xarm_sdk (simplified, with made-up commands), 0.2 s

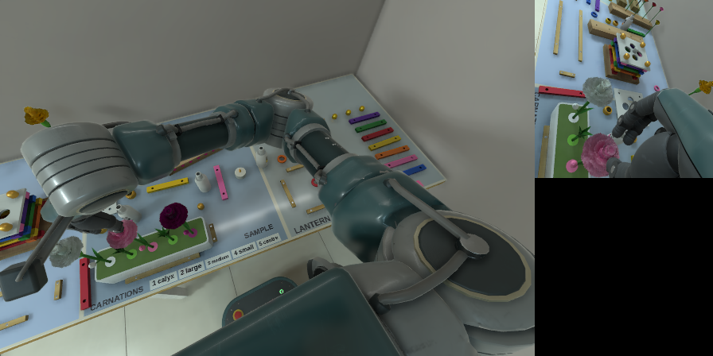R 342 174 240, 1 -1 -100, 57 82 0, 22, tips 15 28 124, 24 65 125, 6 65 125, -10 40 66, -21 39 59. Base. Head -26 60. Camera 113 -30 618, 45 -22 -87, -43 -90 0
arm.set_servo_cartesian([342.0, 173.8, 240.1, 180.0, 0.6, 145.0])
arm.set_gripper_position(194)
arm.move_thumb(15.3, 28.3, 124.1)
arm.move_index(24.1, 65.3, 125.3)
arm.move_middle(6.2, 65.2, 125.1)
arm.move_ring(-9.6, 40.1, 65.9)
arm.move_little(-21.2, 39.2, 59.5)
base.move(0.0, 0.0, 0.0)
head.move(-25.8, 60.2)

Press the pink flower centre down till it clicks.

arm.set_servo_cartesian([343.3, 174.4, 234.5, 179.9, 0.6, 145.0])
arm.set_gripper_position(199)
arm.move_thumb(15.5, 28.5, 123.9)
arm.move_index(24.1, 65.4, 125.2)
arm.move_middle(5.8, 66.1, 125.4)
arm.move_ring(-9.7, 40.0, 65.9)
arm.move_little(-21.2, 38.7, 59.9)
base.move(0.0, 0.1, 0.0)
